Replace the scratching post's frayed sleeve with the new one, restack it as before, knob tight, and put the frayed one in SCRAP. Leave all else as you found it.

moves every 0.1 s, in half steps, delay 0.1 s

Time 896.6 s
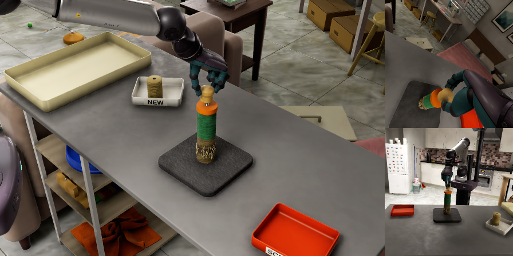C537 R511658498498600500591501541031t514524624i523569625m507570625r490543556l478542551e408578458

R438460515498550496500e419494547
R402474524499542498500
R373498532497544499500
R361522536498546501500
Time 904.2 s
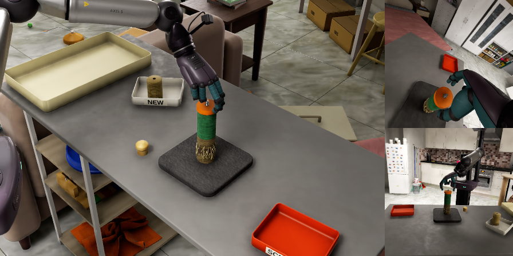C537 R511667497509599508561500421071t515504624i524589625m507590625r490541566l479539559e402599494

Rt500511500i500488500m500488500
Rt500511500i500494500m500490500
Rt500498500i500499500m500495500
Rt501502500i500498500m500499500
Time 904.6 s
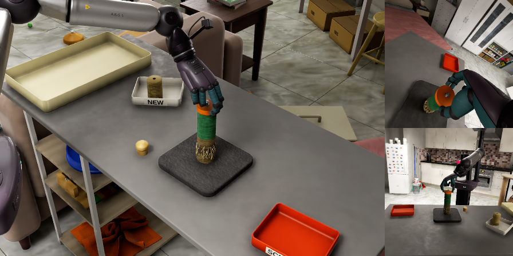C537 R511669497509599508561500421051t515512625i524579625m507578626r490541566l479539559e402600495

R499502498t501508499i500495500m500497499r500500498l500500498
Rt501516498i499493499m500495498r500500497
R499500498l501500497
Rt501516498i499491499m500492499r500500497
R498492496r500500497l501501498
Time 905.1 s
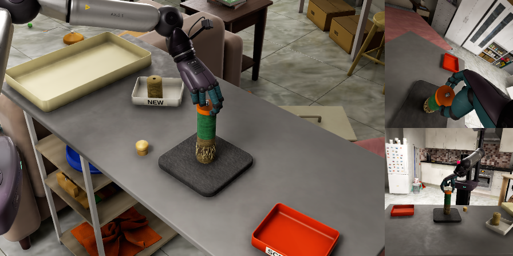C537 R511670497509599508561500421049t515513624i524578625m507577625r490541563l479539557e402600495

R498484496l500500498
R498464496r500500497l500500498
R499444498
R499426498t500515498m499492498r500501497l500501498
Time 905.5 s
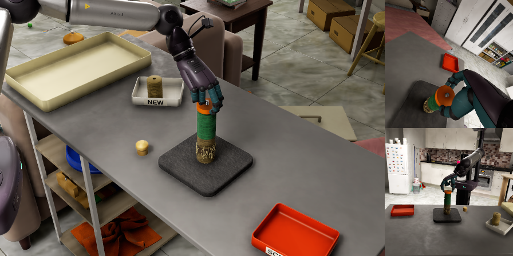C537 R511668497509599508561500421049t515513624i524577626m507577626r490540560l479540554e402599494

R496418502
R482426527500496500500
R462440559500494500500r499501498l500501498
R443466591500492500500
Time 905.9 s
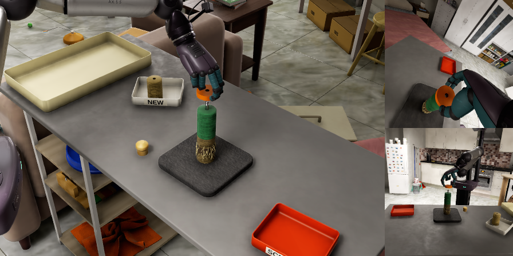C537 R511657498509599508561500421049t515513624i524577626m506577625r491541558l479541552e401596492

R431488608500490500500e455514527
R430522611500490500500e455524536
R433552607500490500500
R442582594500490500500
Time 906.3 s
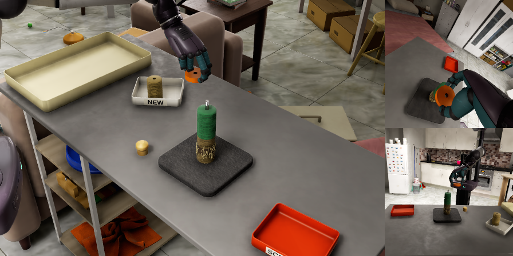C537 R502654513509599508565500424049t515513624i524577626m506577625r490542556l478542551e395597495

R449604581500490500500
R457620566500488500500
R463628556500490500500
R468634547502490499500
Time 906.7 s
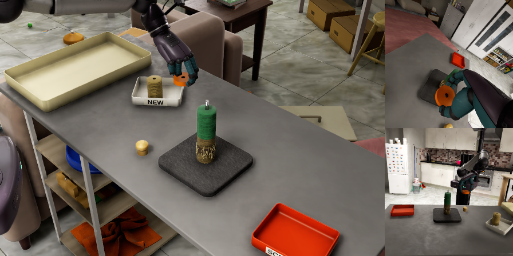C537 R494668527509599508569500428049t515513624i524577626m506577625r490542556l478542551e390603501

R470638544502490499500
R472640538502490499500
R474640538500490500500
R478638529500490500500
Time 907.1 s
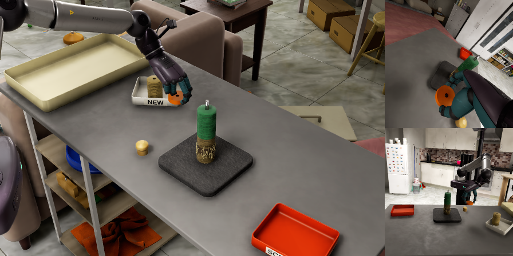C537 R490689534509599509573500432049t515513624i524577626m506577625r490542556l478541551e388611507

R484634521501492502500
R488614513
R494592505502496499500
R496564500
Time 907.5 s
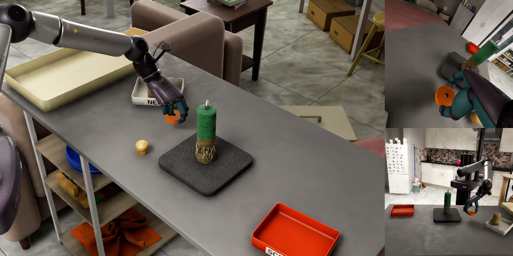C537 R487709539508599509576500435049t515513624i524577626m506577625r490542556l478541551e389621512

R497544499
R498524496500498500500
R499510498
hold
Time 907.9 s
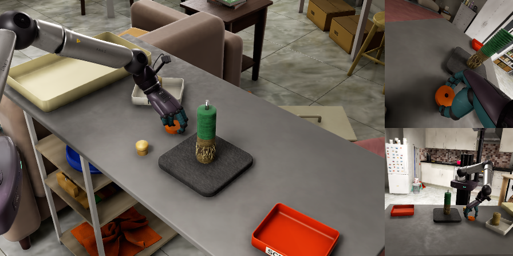C537 R487718539508599510577500436049t515513624i524577626m506577625r490542556l478542551e389626514

hold
Rt500512499i499494499m500494499r500501500
R499496498t500504500i500498500m500498500
R499492498t500499500i500501500m500501500r500499500
R499484498t500497500i500503500m500503500r500499500
R498464496502502499500t500495500i500505500m500505500
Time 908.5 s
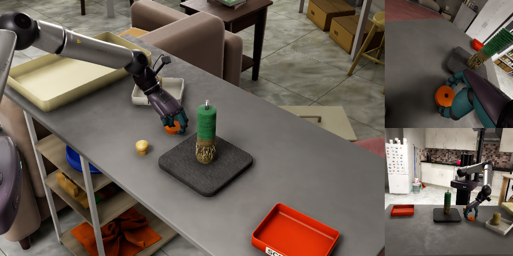C537 R487718539508599509577500436052t514511624i524578626m506578626r490542556l478541551e390626514

R498442496t500489500i500512500m500513500r500500503l500500503
R500410491504504496500t500494500i500510500m500510500r500499503l500499503
R505384484506506495500t501499500i500504500m500504500r500499507l501498506
R512366474507508492500l500499503
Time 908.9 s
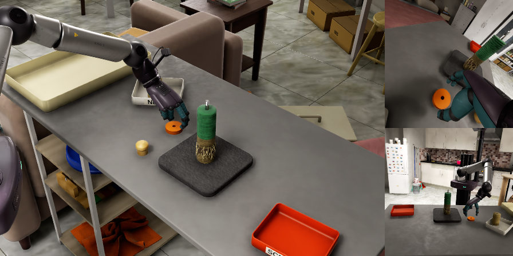C537 R487710539509599511576500435071t514503625i524589626m506589626r490541559l478541553e388622512

R517358462509510491500
R522356455509510491500t500501500r500500502l500500502
R527356446509512491500t500501500r500500502e485434461
R531360440509512491500r500500502
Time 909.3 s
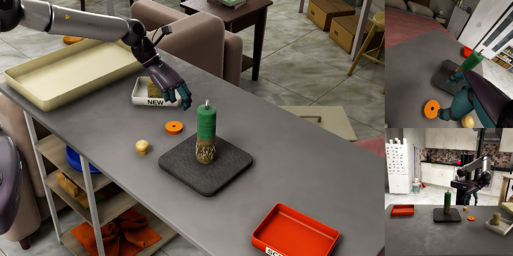C537 R490688534514598514573500432068t515505625i524588626m506588626r490540564l478540557e385610507

R533366432510512488500l500500501
R540376420510512488500l501500501
R548390407510512488500
R558416393511512490500
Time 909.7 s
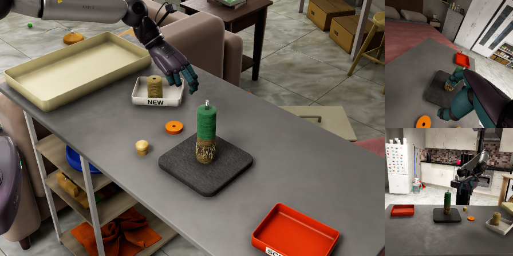C537 R496668524520596518568499427067t515506625i524588626m506588626r490540566l479540559e384601500

R566446380511512490500l500499501
R568474372511510490500
R566496376510510488500
R550524403508508489500
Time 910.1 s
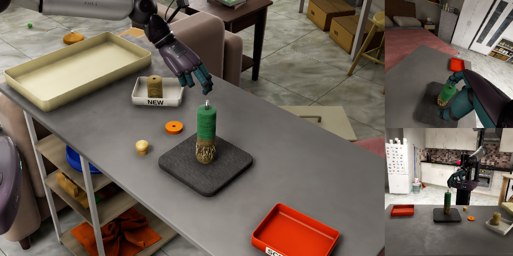C537 R506660507526594522564500423067t515506625i524588626m506588626r490540566l479539560e387594494

R530544438505508493500
R513548471
R504538489
R499522494
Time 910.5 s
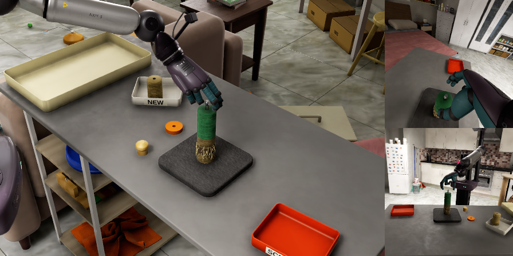C537 R511666497530592524561500421067t515506625i524588626m506588626r490540566l479539560e392594493

hold
R498504496
R499500498
hold
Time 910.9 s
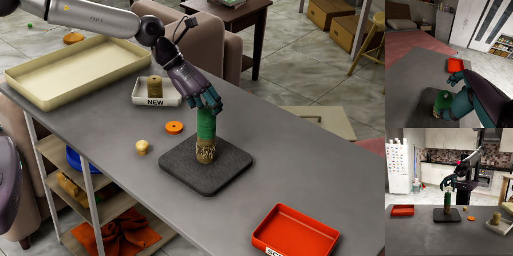C537 R511668497531592524561500421067t515506625i524588626m506588626r490540566l479539560e392595494

hold
R499514498
R499530498
R497544499
R497546499t500505500i500496500m500494500
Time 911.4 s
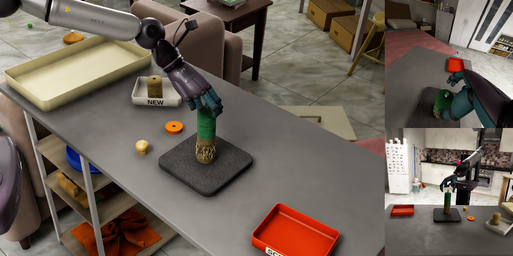C537 R511670497531592524561500421067t515506625i524588626m506588626r490540566l479539560e393596494

R497534499t500511500i500490500m500488500
R498520496t500511500i500490500m500488500
R498508496t500511500i500489500m500494500
Rt500498500i500494500m500497500
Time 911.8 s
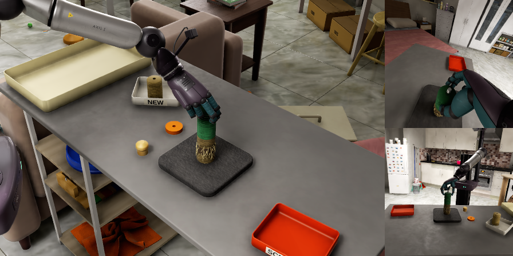C537 R511676497531592524561500421048t515515625i524578626m506577626r490540566l479539560e394598496

Rt500499499i500499499m500498499
Rt500510499i499495499m500493498r500500499l500501499
Rt501523496i499491498m500490497r500500497l501500497
Rt501529494i499488498m500487496l501500497
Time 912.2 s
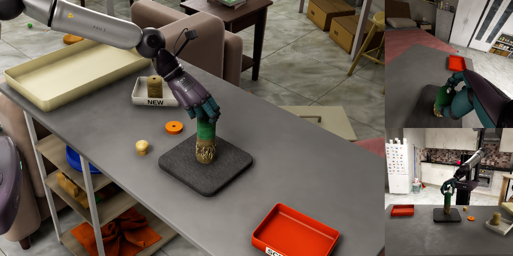C537 R511676497531592524561500421045t516515624i524575625m506575625r490540565l478539559e394598496

Rt501527494i499488498r500500497l501501497
R499496498t501528493i498485497m500485495r500500497l501501497
R499490498
R499478498i498486497m500485496r500500497l500500498
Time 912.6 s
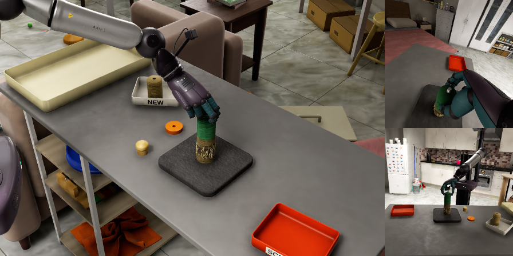C537 R511676497531592524561500421043t516516624i524574625m506575625r490540561l479540555e394598497

R499456498
R499436498r500501497l500500498
R498420496
R498412496
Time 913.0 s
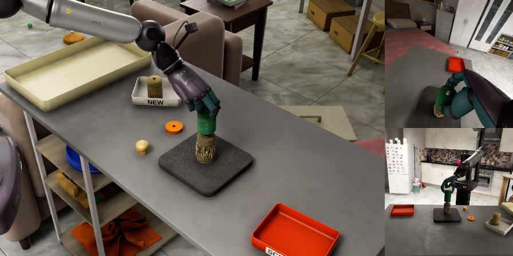C537 R511670497531592524561500421043t515516624i524574625m507575625r490541558l479540553e393596495

R498408496t503528493r499501498l500501499
R498406496
R499404498
R499404498r500502499l500501499
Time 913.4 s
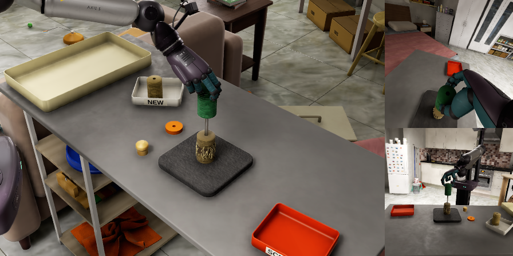C537 R511656497531592524561500421043t516516624i524574625m507575625r490542556l478541552e391592491

R499404498
R499410485502502499500
R504424453502508499500
R509446415500514500500
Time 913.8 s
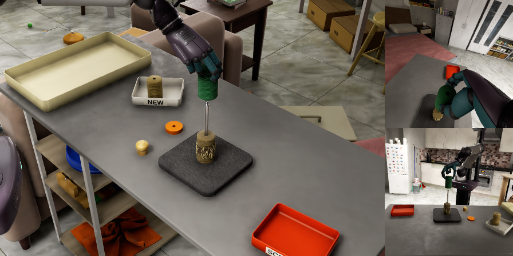C537 R511642497531592524561500420043t516516624i524574625m507575625r490543556l478542551e390588487

R515468383500518500500
R518496366500520500500
R517528364500520500500
R516560371500522500500
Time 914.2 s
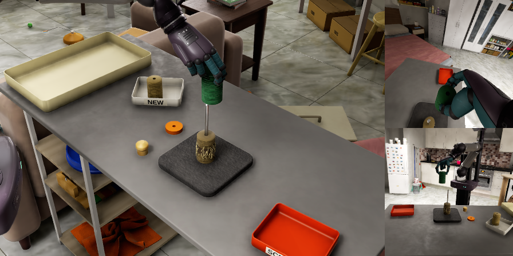C537 R514638480533592521553500415043t516516624i524574625m507575625r490543556l478542551e391585482

R514588388500522500500
R510608403500522500500
R509622420499522498500
R505630430499520498500
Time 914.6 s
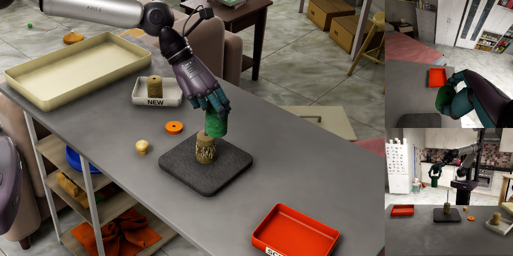C537 R516651463535592517543501410043t516516624i524574625m507575625r490543556l478542551e396586483

R505636439500520500500
R504640445500520500500
R505640446500520500500
R503642452500520500500
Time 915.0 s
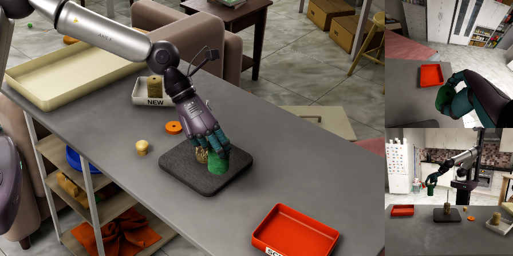C537 R518675453537592513533500405043t516516624i524574625m507575625r490543556l478542551e406596490

R502640459500520500500
R501632470500518500500
R499612480
R498586487500510500500
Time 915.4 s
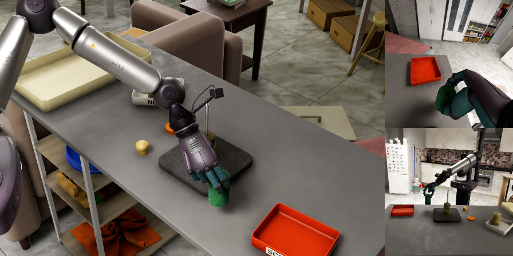C537 R518695448538592509523500403043t516516624i524574625m507575625r490543556l478542551e415608495

R497560495
R498538496
hold
hold
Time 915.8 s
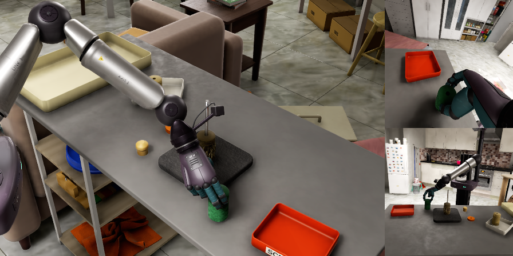C537 R518703448538592508521500402043t516516624i524574625m507575625r490543556l478542551e418613497

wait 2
Rt500517497i499492499m499491498
R497498499t500503500i500499500m500498500
R499494498t500498500i500502500m500502500
R499486498t500497500i500504500m501504500
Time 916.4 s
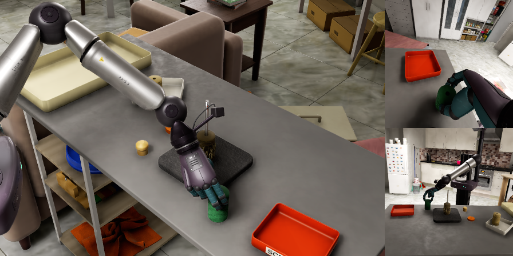C537 R518703448538592508521500402045t516515624i524575625m506575626r490543556l478542551e418614497

R498468496502498499500t500494500i500508500m500508500r500499501l500499501
R499442498502496499500t499489500i500511500m500512500r500499502
R496412506500490500500t499493500m500509500r500498506l501498505
R496386515500484500500t499497500m500504500r500499504l501499504
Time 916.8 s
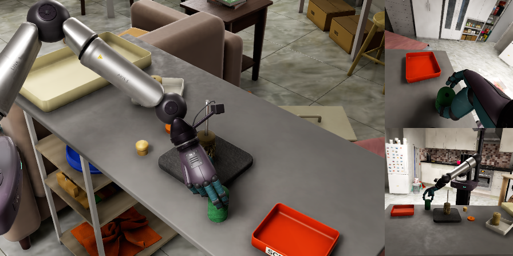C537 R518700448538592509521500402060t516508625i524583626m507584626r490542557l478541551e417611496

R493372535500478500500r500499506
R490368552500476500500r500499505l501499503
R489370568500476500500t500501500
R486376580500476500500l500499503
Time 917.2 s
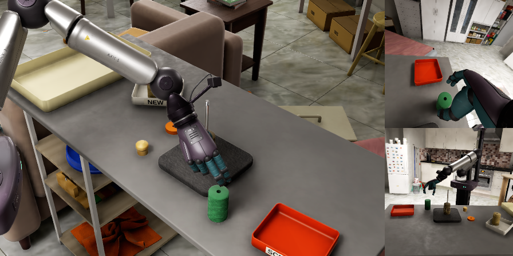C537 R517680454537592513532500405068t515505625i524588625m507588626r490540564l479539557e406597491

R486390597500474500500r500500501
R483406609500474500500
R479432624500472500500l500501501
R478456636500474500500
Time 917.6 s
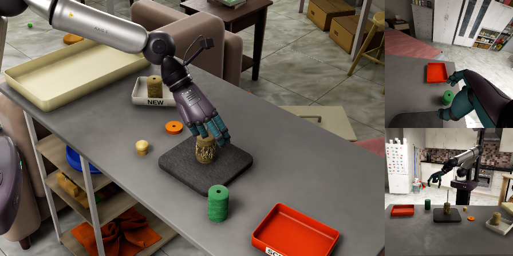C537 R516665466535592517543500410067t515506625i524588625m507588626r490540566l478538559e399592489

R477478643502474499500
R477500639502474499500
R482542607502478499500
R488582571500482500500
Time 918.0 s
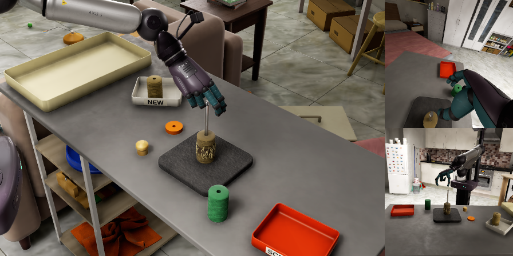C537 R512660488532592521555500416067t515506625i524588625m507588626r490540566l478539560e393592490

R493618535
R496632513
R496622502
R496602497
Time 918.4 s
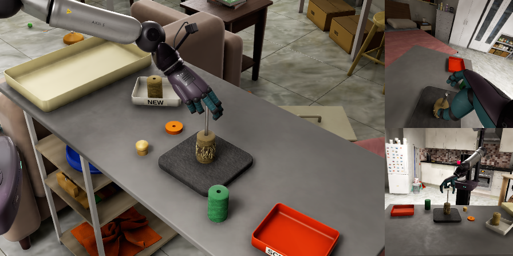C537 R511674497531592524561500421067t515506625i524588625m507588626r490540566l478539560e394597496

R498572496502500499500
R498546496
R498524496
hold
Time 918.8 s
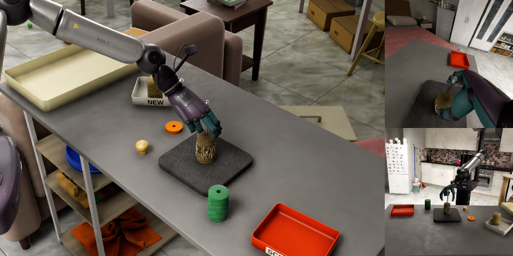C537 R511688497531592524561500421067t515506625i524588625m507588626r490540566l478539560e396603500

hold
hold
hold
R499514498
R499530498
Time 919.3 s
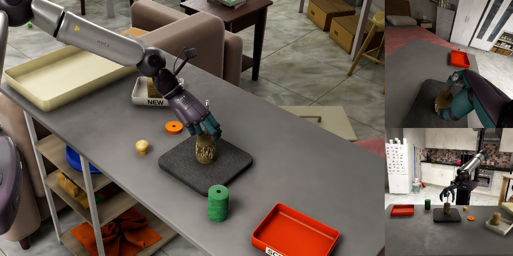C537 R511689497531592524561500421067t515506625i524588625m507588626r490540566l478539560e397604500

R498544496
R498546496t500505500i500494500m500494500
R498536496t500511500i500488500m500488500
R498522496t500511500i500488500m500488500
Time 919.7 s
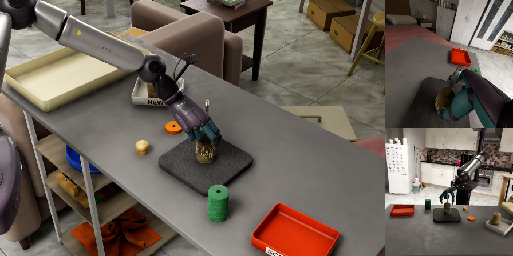C537 R511695497531592524561500421065t515507625i524586625m507586626r490540566l478539560e398607502

Rt500511500i500490500
Rt500498500
Rt500507499i499496499m500495498r500500499l501500499
Rt500519496i498492498m499490497r500500497l501500497
